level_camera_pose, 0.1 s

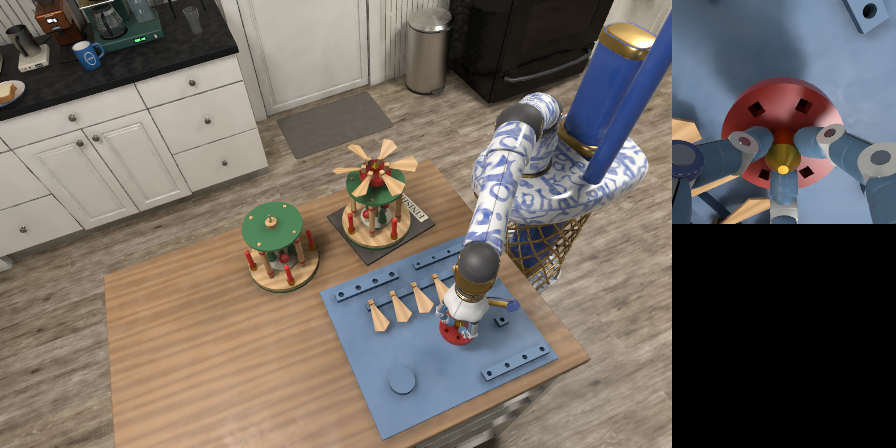R 204 924 412, 1 100 -1, -68 0 -73, 16, tips 0 -16 147, 13 8 147, -14 8 146. Base. Camera 1033, -7 79 61, 100 8 0
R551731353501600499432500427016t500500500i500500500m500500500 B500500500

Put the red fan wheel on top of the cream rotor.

R551731353501600499432500427002t500511495i486490492m513493493 B498494507
